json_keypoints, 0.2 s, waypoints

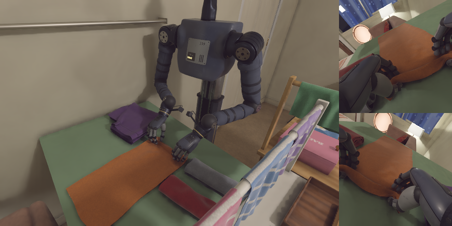R 385 -17 818, 20 23 -95, 98 -7 19, 24, tips 16 28 124, 21 67 126, 4 67 125, -13 68 122, -28 69 109. L 396 122 817, 17 -25 -95, -98 8 -19, 18, tips 15 -33 123, 21 -66 125, 4 -68 125, -12 -65 122, -28 -65 109. Base. Camera 909 486 1441, -66 -54 -53, -65 76 3
{"right": {"points": [360.4, -44.5, 932.6, 362.9, -15.4, 814.2, 406.2, -18.7, 822.5], "thumb": [15.5, 27.8, 124.1], "index": [20.6, 67.3, 125.6], "middle": [3.8, 66.8, 125.3], "ring": [-12.7, 68.0, 121.7], "little": [-27.7, 69.4, 109.0]}, "left": {"points": [375.3, 152.3, 931.0, 376.8, 123.5, 813.0, 414.2, 120.5, 820.4], "thumb": [15.4, -33.5, 123.3], "index": [21.0, -65.8, 124.8], "middle": [4.1, -67.6, 125.1], "ring": [-12.3, -65.0, 122.1], "little": [-28.0, -65.1, 108.9]}, "base": [0.0, 0.0, 0.000]}

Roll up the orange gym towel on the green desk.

{"right": {"points": [365.2, -45.0, 930.4, 369.7, -16.3, 812.5, 406.0, -19.0, 819.0], "thumb": [14.5, 30.0, 124.2], "index": [20.6, 61.5, 125.6], "middle": [3.8, 61.8, 125.3], "ring": [-12.7, 63.0, 121.7], "little": [-27.7, 64.4, 109.0]}, "left": {"points": [380.5, 152.7, 930.1, 388.8, 122.9, 813.8, 408.4, 121.3, 817.3], "thumb": [18.0, -58.5, 113.2], "index": [20.0, -51.3, 120.8], "middle": [4.1, -59.9, 122.5], "ring": [-12.3, -63.1, 121.7], "little": [-27.0, -64.2, 108.9]}}
